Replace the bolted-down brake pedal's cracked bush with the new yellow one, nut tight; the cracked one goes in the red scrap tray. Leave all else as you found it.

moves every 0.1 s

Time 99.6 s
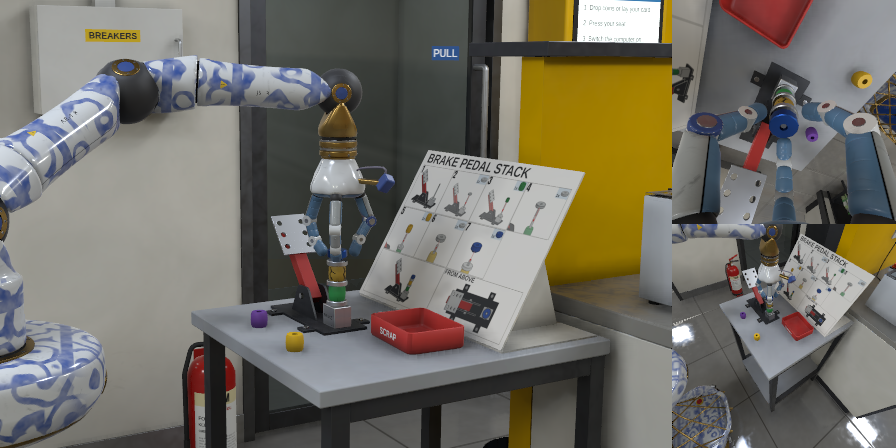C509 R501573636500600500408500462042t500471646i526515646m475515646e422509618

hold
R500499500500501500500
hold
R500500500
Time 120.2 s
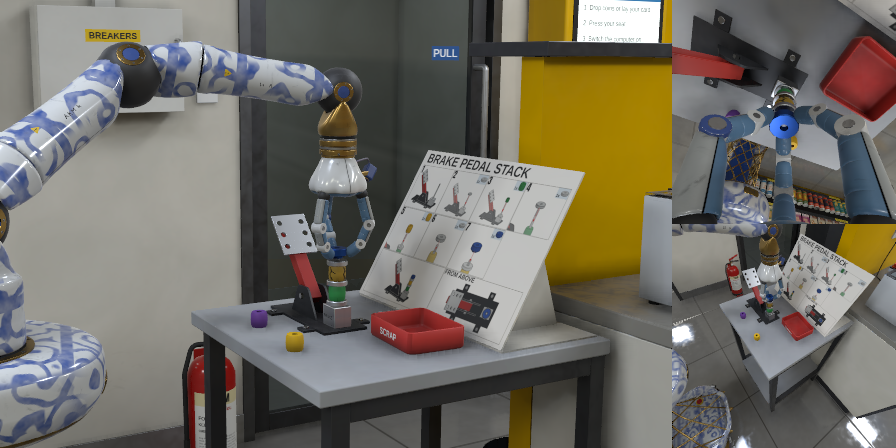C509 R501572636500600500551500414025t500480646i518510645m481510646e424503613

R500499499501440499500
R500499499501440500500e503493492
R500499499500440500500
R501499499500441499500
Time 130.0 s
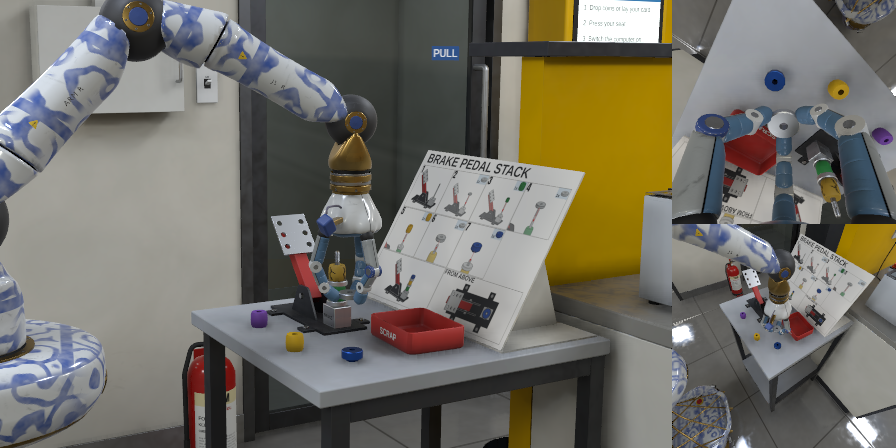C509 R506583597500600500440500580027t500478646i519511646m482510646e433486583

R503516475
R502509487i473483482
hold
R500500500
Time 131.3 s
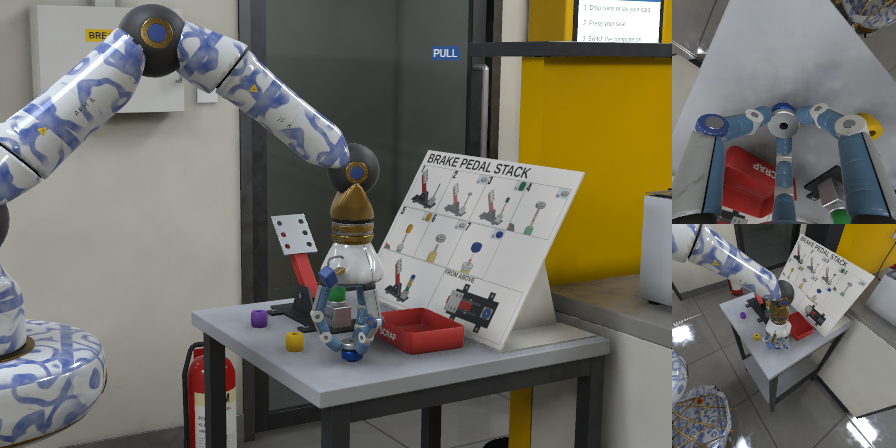C509 R506599593500600500440500580027t500478646i519511646m482510646e439491583

hold
R500500500i473483482m526484483
hold
hold
Rt500517492i479487488m521487488
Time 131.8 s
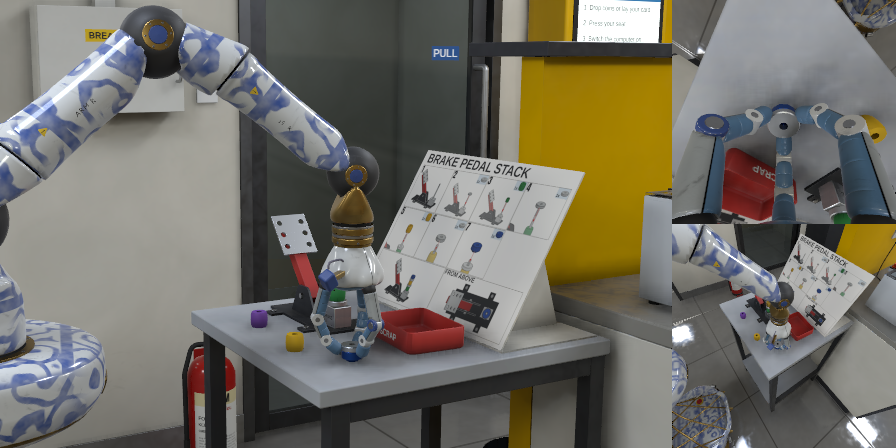C509 R506600593500600500440500580027t500478646i519511646m482510646e439492583

Rt500506498i492495497m507495497
Rt500499500i501500500m499500500
Rt500499500i501500500m499501500
Rt500499500i501501500m499501500
Rt500498500i501501500m499501500
Rt500495500i504503500m495503500
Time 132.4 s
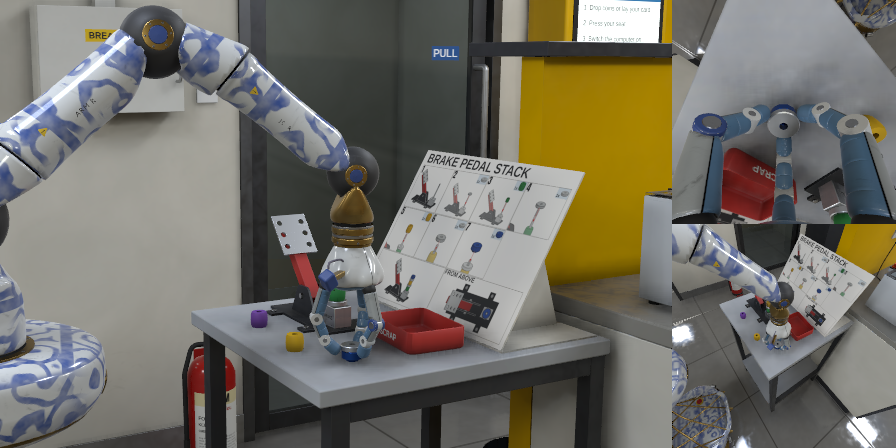C509 R506600593500600500440500580033t500475646i521512647m480512647e439492583

Rt500494500i505503500m494503500
Rt500497500
Ri502501500m498501500
R500498500
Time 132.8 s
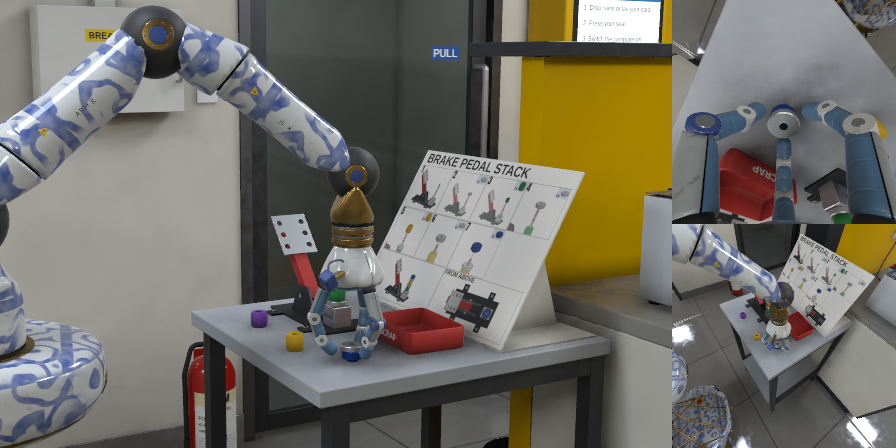C509 R506600593500600500440500580044t500470646i526515647m474515647e439492583

R500490500
R500479501e491493501
R499469508
R497462517
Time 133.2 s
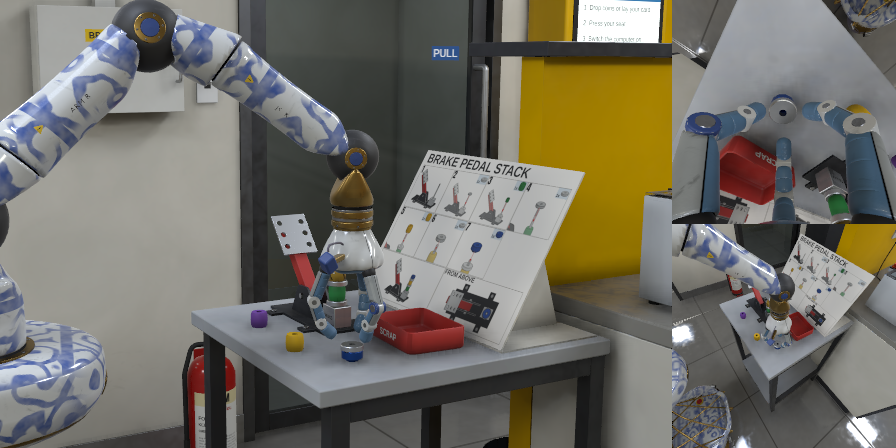C509 R506592595500600500440500580044t500470646i526515647m474515647e436489583

R496462526
R496464533
R495468539
R494473542
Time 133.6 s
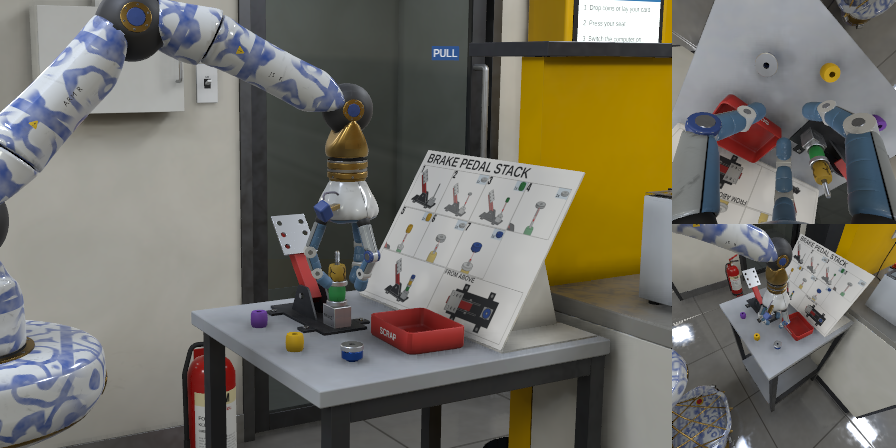C509 R504576608500600500440500580044t500470646i526515647m474515647e431486586

R494478545
R495484547
R494493545
R495504541e502516521
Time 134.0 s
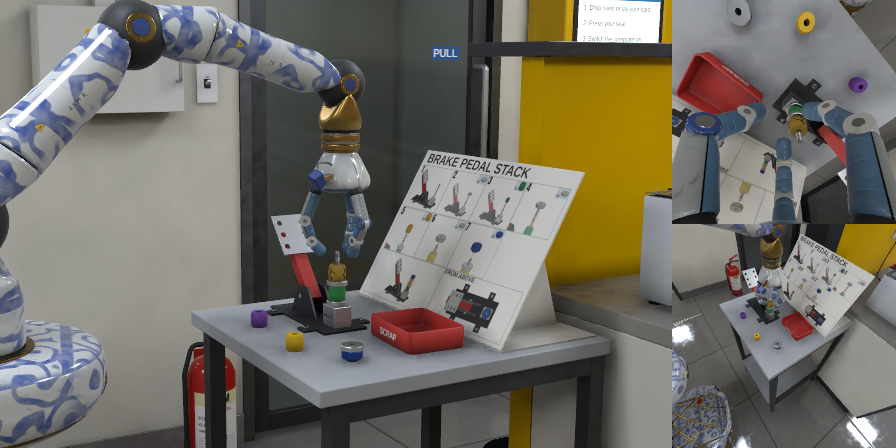C509 R502570627500600499440501580044t500470646i526515647m474515647e430490593

R496516529
R498525516
R499524505
R500517501
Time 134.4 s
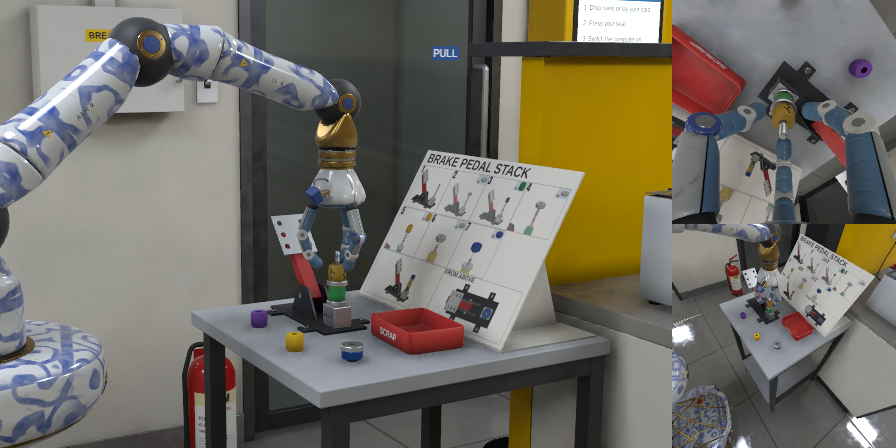C509 R501578636500600499440500580044t500470646i526515647m474515647e432495598

R500509500
hold
hold
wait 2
Rt500502500i498499500m503499500
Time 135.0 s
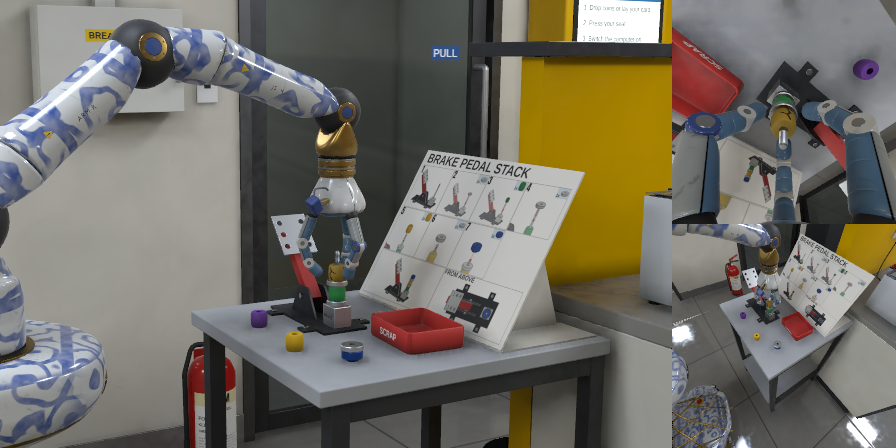C509 R501580636500600500440500580044t500470646i526515647m474515647e432496599

Rt500504500i496497500m505498500
Rt500504500i496497500m505497500
Rt500504500i496497500m504497500
Rt500504500i495498500m504497500
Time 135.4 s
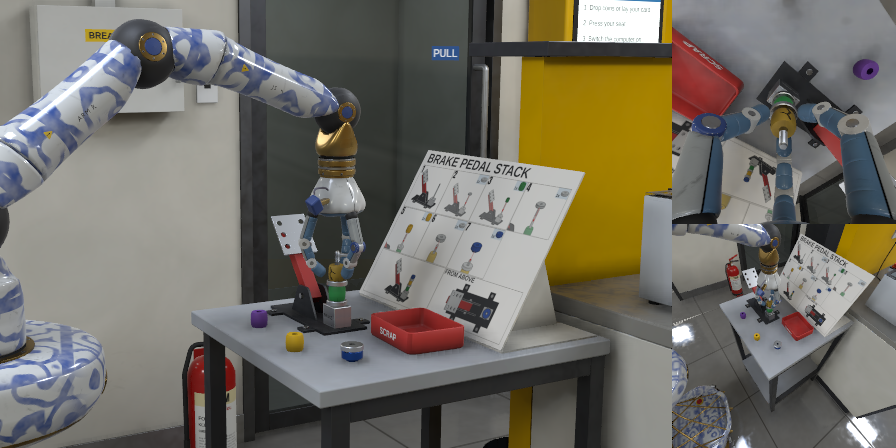C509 R501580636500600500440500580032t500475646i521512647m480512647e432495599

Rt500504500i495498500m505497500
Rt500504500i495498500m505497500
Rt500504501i495497500m502499500
Rt500499500i495497500m500500499
